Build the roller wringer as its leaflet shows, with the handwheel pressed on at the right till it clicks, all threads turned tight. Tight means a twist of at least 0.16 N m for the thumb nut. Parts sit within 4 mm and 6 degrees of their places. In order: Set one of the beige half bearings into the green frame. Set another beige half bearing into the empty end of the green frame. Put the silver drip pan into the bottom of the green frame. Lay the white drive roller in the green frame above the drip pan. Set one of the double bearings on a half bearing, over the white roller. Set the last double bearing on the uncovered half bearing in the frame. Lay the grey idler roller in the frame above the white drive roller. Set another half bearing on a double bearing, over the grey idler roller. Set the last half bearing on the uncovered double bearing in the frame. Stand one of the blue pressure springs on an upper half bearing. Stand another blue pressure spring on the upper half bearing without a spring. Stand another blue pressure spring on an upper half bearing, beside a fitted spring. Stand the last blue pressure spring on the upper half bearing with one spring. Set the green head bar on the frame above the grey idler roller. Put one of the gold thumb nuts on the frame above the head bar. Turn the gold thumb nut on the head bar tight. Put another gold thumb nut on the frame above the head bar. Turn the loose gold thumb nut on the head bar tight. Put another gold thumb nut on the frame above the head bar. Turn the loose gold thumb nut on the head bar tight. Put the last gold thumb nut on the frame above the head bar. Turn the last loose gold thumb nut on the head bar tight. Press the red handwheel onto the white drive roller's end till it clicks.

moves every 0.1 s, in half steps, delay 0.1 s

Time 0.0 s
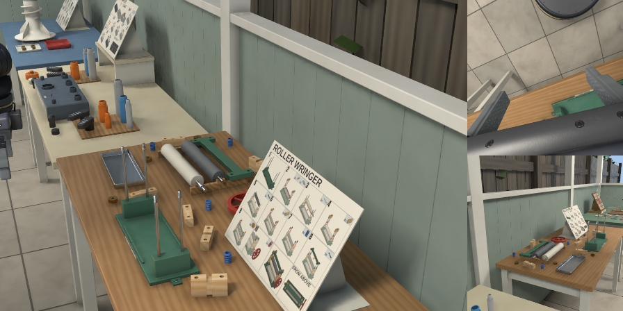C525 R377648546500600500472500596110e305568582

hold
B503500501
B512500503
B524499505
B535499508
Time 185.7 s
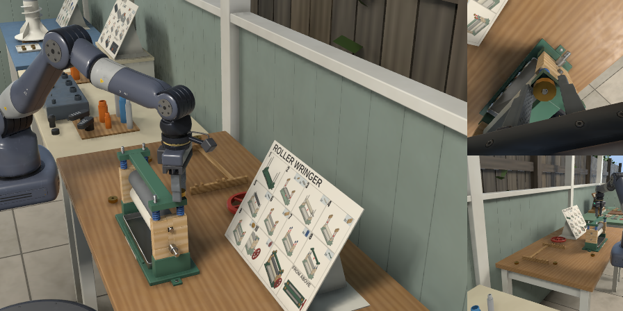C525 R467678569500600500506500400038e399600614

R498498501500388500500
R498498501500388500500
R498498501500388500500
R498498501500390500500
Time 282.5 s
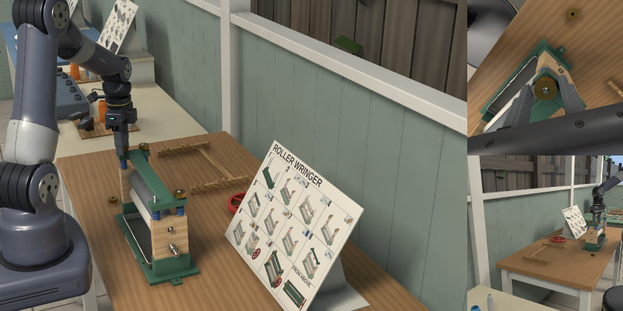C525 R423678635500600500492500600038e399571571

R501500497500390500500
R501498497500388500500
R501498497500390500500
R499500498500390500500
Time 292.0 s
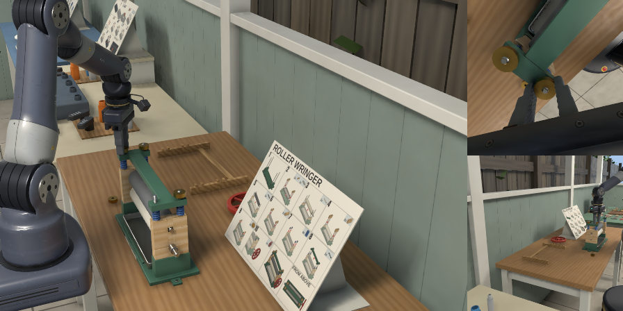C525 R423678635500600500483500402027e399571571

R499500496501548502500
R499500496501590502500
R499500496500608500500
R499500496500610500500
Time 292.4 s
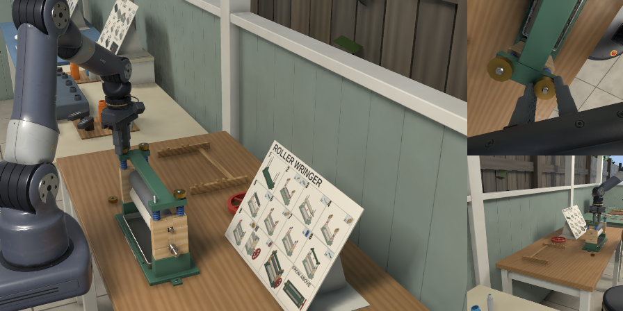C525 R423678635500600500441500419027e399571571

R499500496500612500500
R499500496500612500500
R499500496500612500500
R499500496500612500500
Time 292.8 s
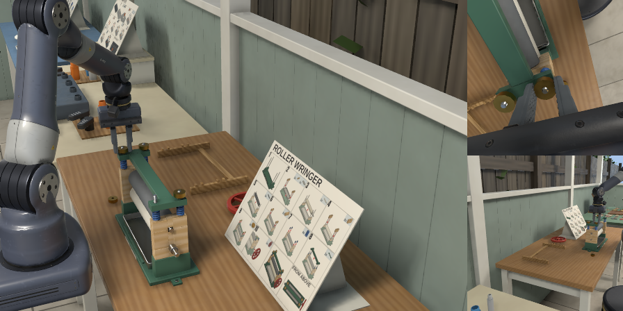C525 R423678635500600500400500491027e399571571

R499500496500612500500
R499500496500612500500
R499500496500612500500
R499500496500610500500
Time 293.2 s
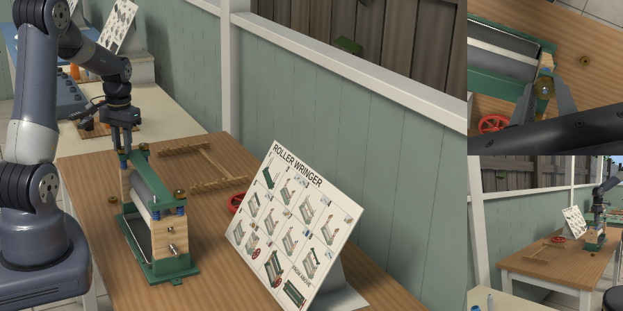C525 R423678635500600500427500569027e399571571

R499500496500610500500
R499500496500608500500
R499500496500592500500
R499500496500574500500
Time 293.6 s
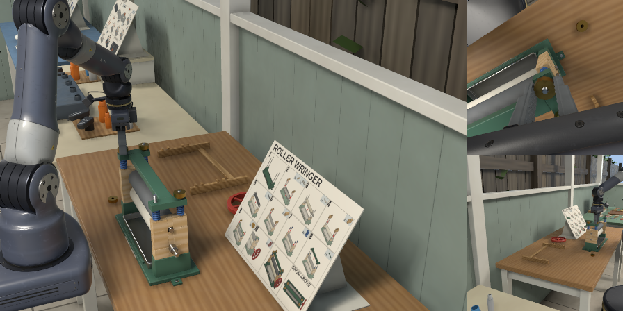C525 R423678635500600500500500600027e399571571

R499500496500566500500
R499500496500564500500
R499500496500564500500
R499500496500564500500
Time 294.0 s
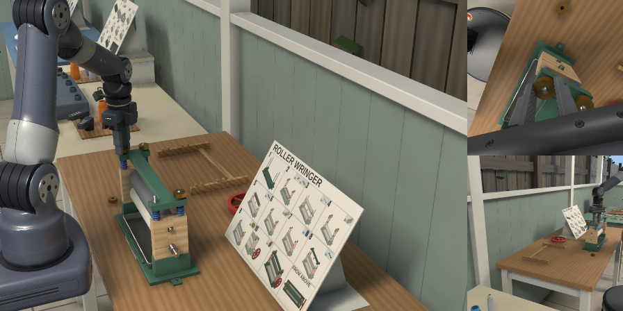C525 R423678635500600500548500588027e399571571

R499500496500566500500
R499500496500568500500
R499500496500568500500
R500500496500568500500
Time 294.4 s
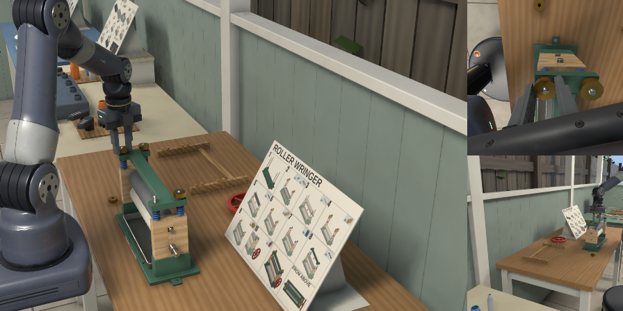C525 R423678635500600500583500556029e399571571

R500500496500568500500
R499500496500562500500
R499500498500538500500
hold
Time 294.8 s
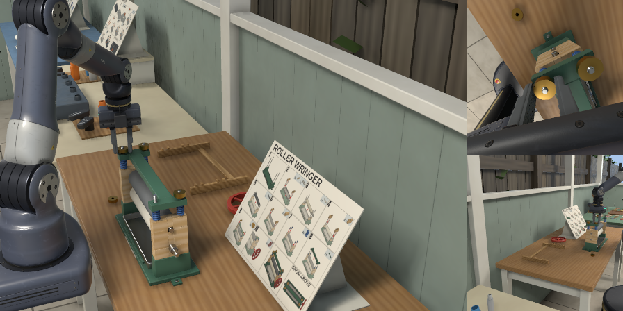C525 R423679635500600500599500513028e399571571

hold
R499500498500500500515
hold
hold
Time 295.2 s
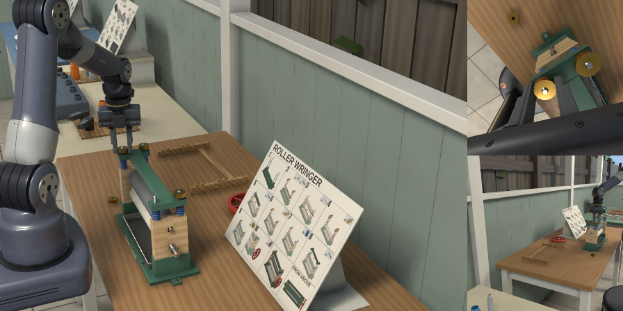C525 R423679635500600500599500510038e399571571

hold
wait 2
R501484497
R500468500500498500503
R492460512500486500500
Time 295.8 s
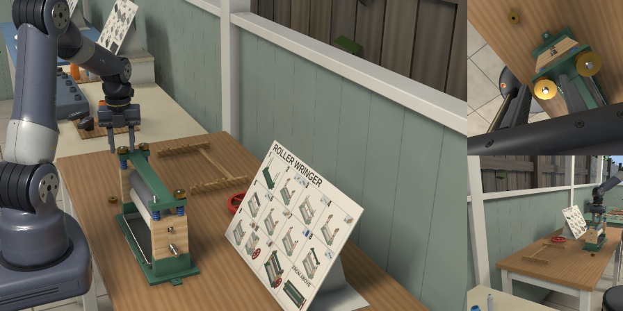C525 R423676635500600500599500511044e399571569

R482468526500470500500
R472512543500450500500
R464560557500434500500
R464586557500428500500
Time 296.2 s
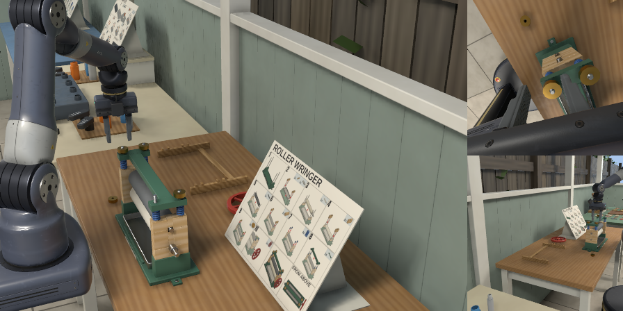C525 R418676642500600500592500539045e398574577

R466592552500426500500
R469596547501426502500
R471594546503428501500
R476586537503436501500
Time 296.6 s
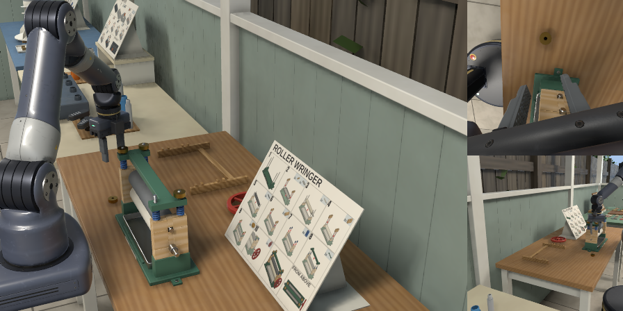C525 R411696654500600499557501582045e398584595

R479572530502446499500
R486552520502462499500
R491532514500476500500
R496516506501488502500
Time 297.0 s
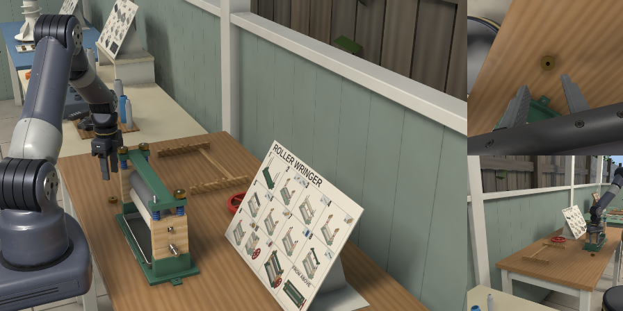C525 R407710661501600500524500597045e398592604

hold
hold
R501498497500500500500
R501500497
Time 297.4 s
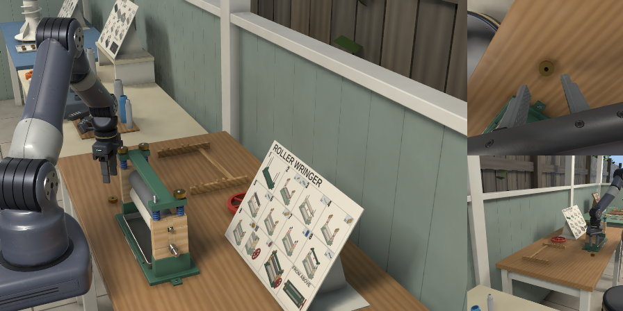C525 R406712662500600500521500598045e398592605

R499512498
R502526499
R502546499
R504560499
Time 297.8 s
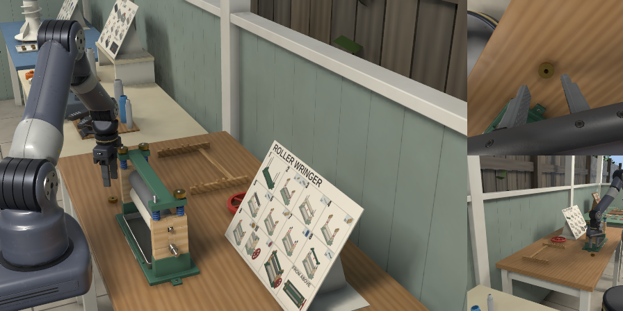C525 R407718662500600500521500598045e398596608

R502560499
R501552497
R499540498
R499528498
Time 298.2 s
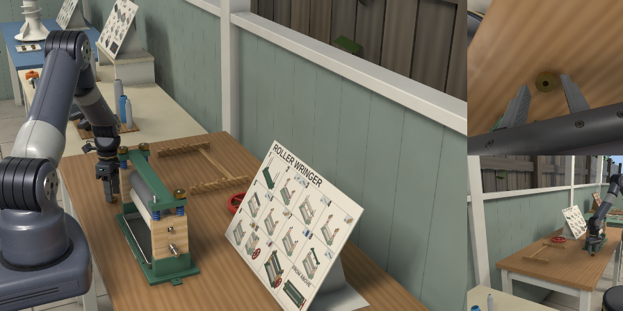C525 R407730662500600500521500598045e399603614

R499514498
hold
hold
R501498497500500500460
R501498497500500500460
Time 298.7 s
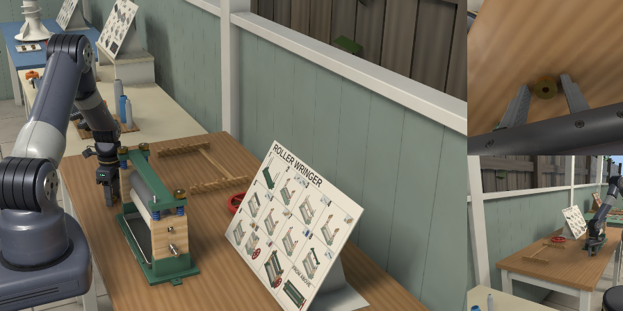C525 R407732662500600500521500598045e400604614

R499498498502500499460
R499498498502500499466
R499500498500500500500
hold
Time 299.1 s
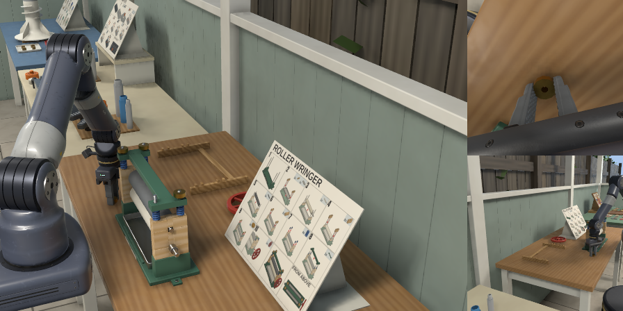C525 R407732662500600500521500598027e400604614

R501496497
R501482497
R501462497500498500500
R502434495500488500500
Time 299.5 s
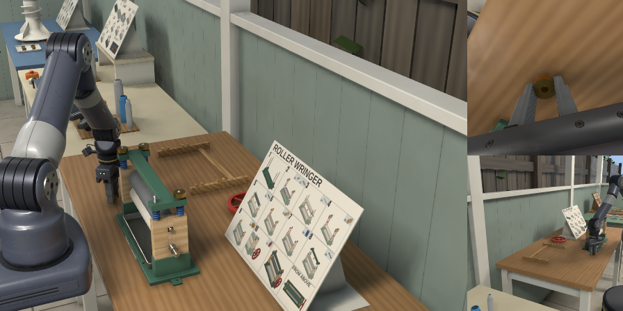C525 R407728662500600500520500598027e399602612

R505410490500478500500
R507392484500464500500
R509384479500450500500
R511382474498442501500
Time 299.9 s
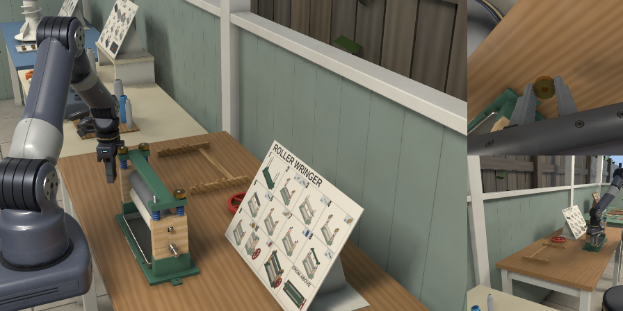C525 R409705659500600501493499600027e398588599

R513384472497440499500
R519386460499436498500
R525392447500430500500
R533406431498426501500
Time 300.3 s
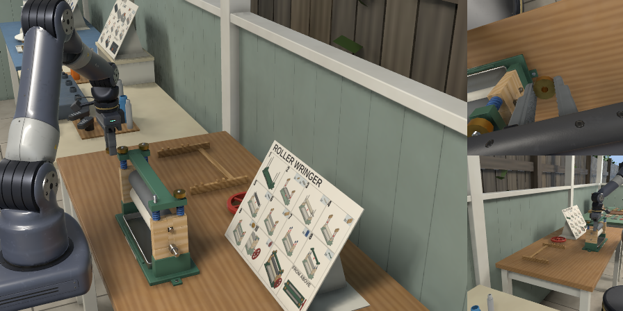C525 R412681650500600501447499585027e397576581

R540424416498426501500
R546444403498428501500
R549462395499430498500
R552480392499434498500
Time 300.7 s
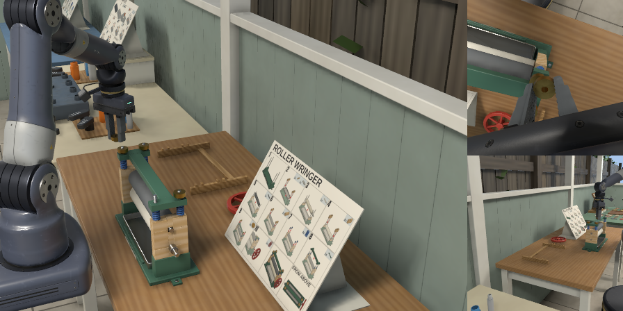C525 R422668630500600501410499544027e396568561

R553490387497438499500
R554496385497440499500
R553500387499440498500
R553500387497440499500
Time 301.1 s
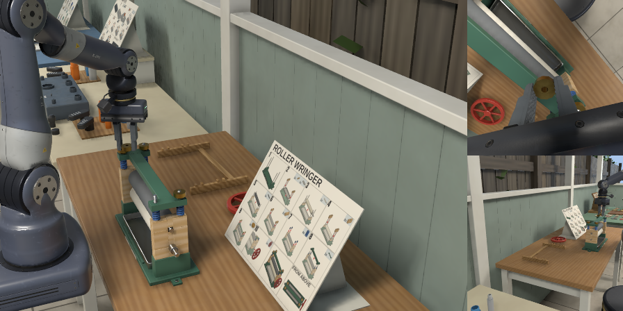C525 R433667605500600501400500498027e392566546

R553500387497442499500
R555500386497442499500
R553500389497442499500
R550500397498446501500
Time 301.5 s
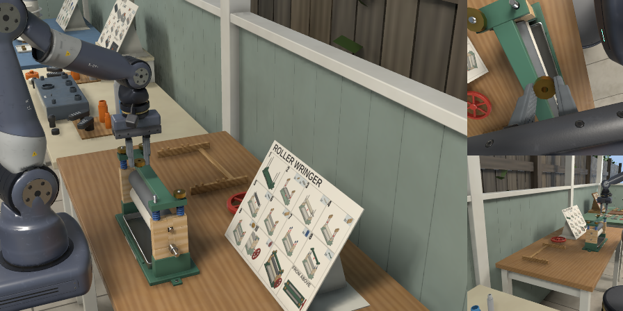C525 R444667581500600501411500455027e386565539

R542502411498452501500
R531502432499464498500
R520500458499478498500
R511500479
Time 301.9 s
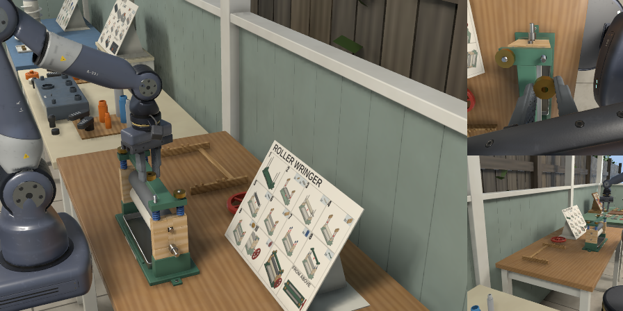C525 R451667567500600501427500432027e384565539

hold
hold
hold
R501500497500500500500
hold
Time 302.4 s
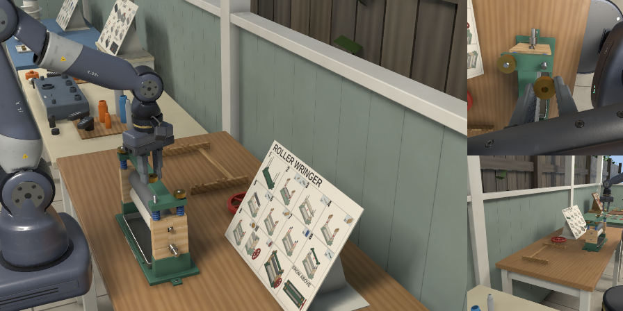C525 R451667566500600500427500432027e385565539

R505512490
R511524483499500498500
R509526486
R505524490
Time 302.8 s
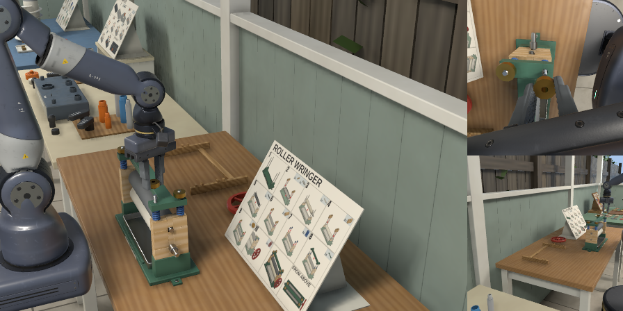C525 R453671563500600500427500432027e388565540

R502522495
R501518497
R500514500
R499514498
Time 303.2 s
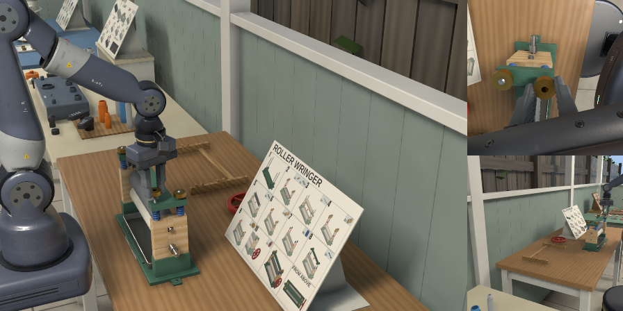C525 R453675563500600500427500432027e390565541

R499514498
R500512500
R499508498
hold
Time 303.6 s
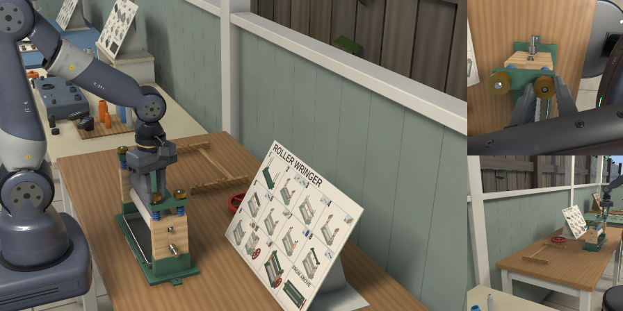C525 R453678563500600500427500432027e392565542

hold
R501502497500546500500
R501502497500592500500
R501502497500608500500
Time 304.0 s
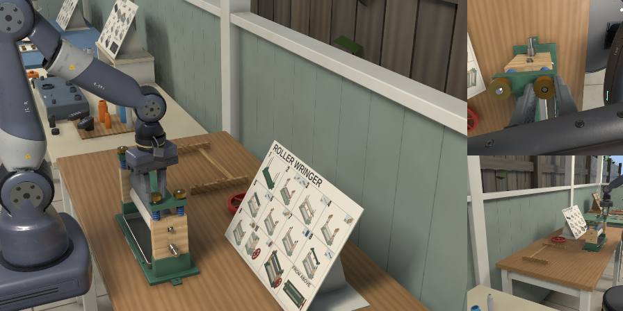C525 R453678563500600500408500460027e392566542

R499502498500608500500
R499502496499608498500
R499502496501608497500
R499502496501608497500
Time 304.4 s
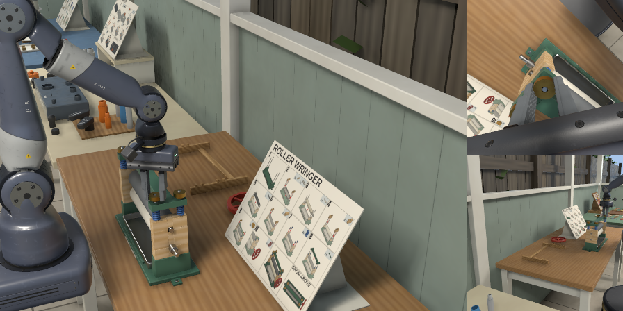C525 R454678563501600500408501540027e392566542

R499502496500610500500
R497502497500610500500
R497502497500610500500
R497502497500608500500
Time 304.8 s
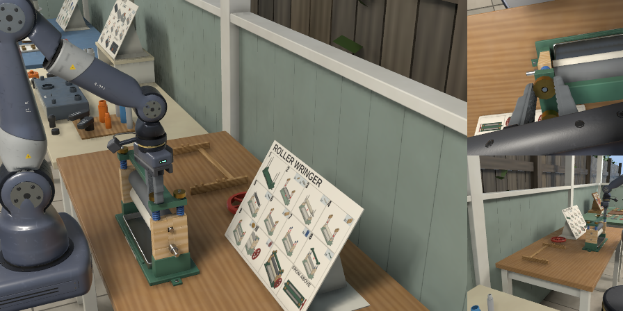C525 R454678563501600499467501594027e393566542

R497502497500608500500
R497502499502608499500
R497502499501608497500
R497502499499610498500
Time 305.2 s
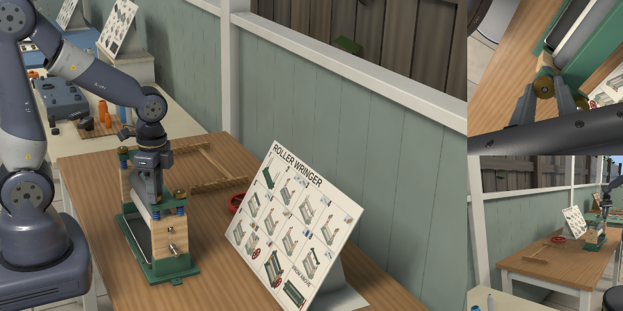C525 R454678563501600499546500589027e393566542

R497502499502612499500
R497502499502610499500
R498502501502608499500
R498500501502608499500
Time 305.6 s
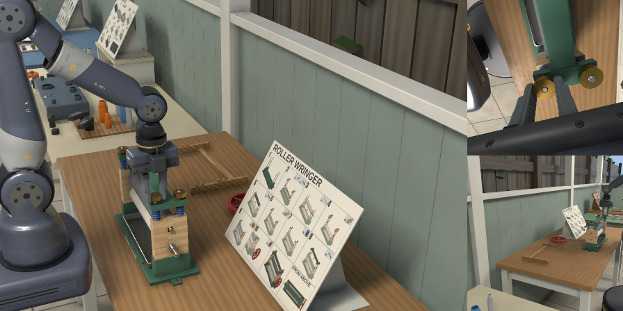C525 R454678562500600499597500526027e393566542

R498500501502610499500
R498500501502610499500
R500500500501610497500
R500500500501608497500
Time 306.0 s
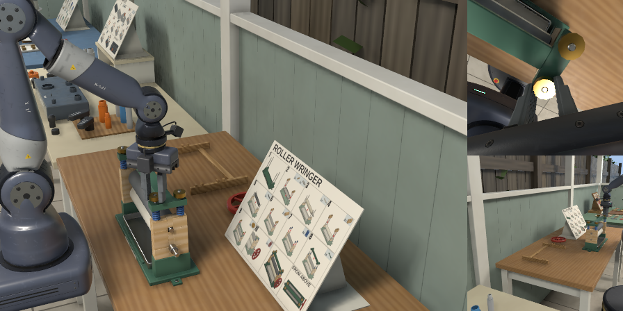C525 R453678562499600499584500446027e393566542

R500500500501600497500
R502500499501564497500
R502500499
R502500499500502500500
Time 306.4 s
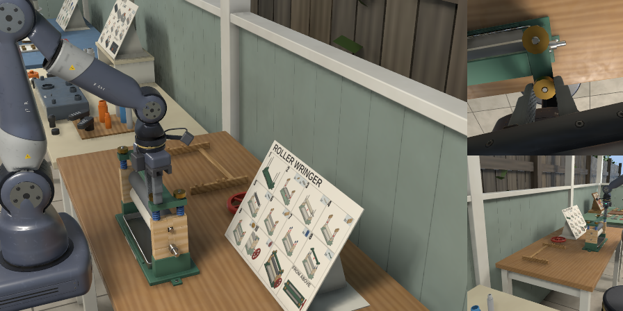C525 R453678563500600500549500413027e393566542

hold
hold
R502500499500500500511
hold
hold
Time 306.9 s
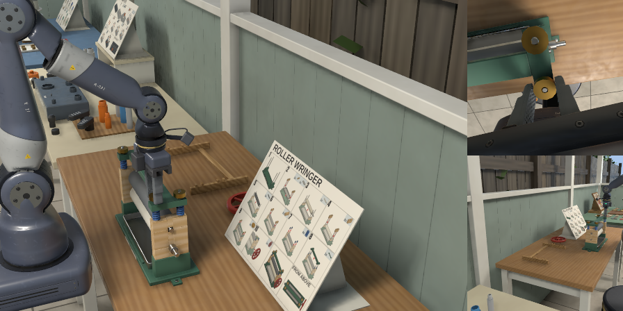C525 R453678563500600500549500413038e393566542

hold
R500500500500492500500
R500500500500454500500
R499500498500412500500
